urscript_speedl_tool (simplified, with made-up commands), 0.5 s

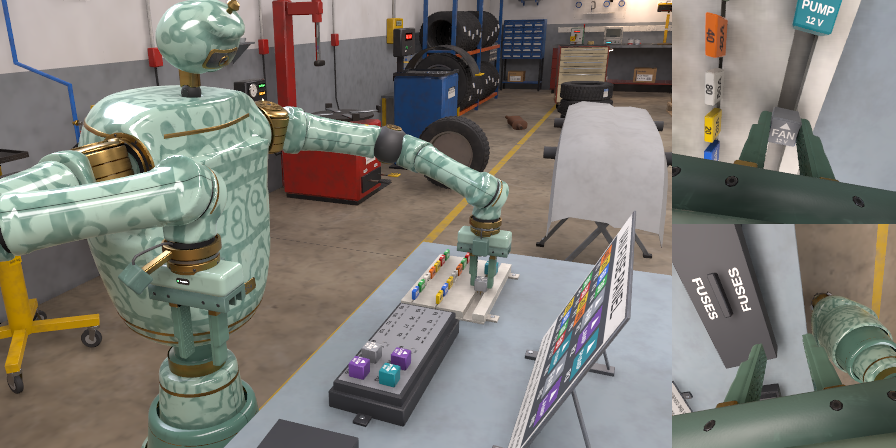R -180 397 679, -1 100 1, -92 -1 39, 40. L 318 576 1264, 0 100 0, 90 0 -44, 27. Base. Camera 618, -1 32 95, 100 3 0

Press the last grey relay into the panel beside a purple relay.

right: speedl(in_tool([0.000, 0.000, 0.000, 0.00, 0.00, 0.00]), a=5)
right: rq_move(163)
left: speedl(in_tool([-0.029, -0.003, -0.118, 0.00, 0.00, 0.18]), a=5)
left: rq_move(255)
set_base([0.000, 0.000, 0.000])
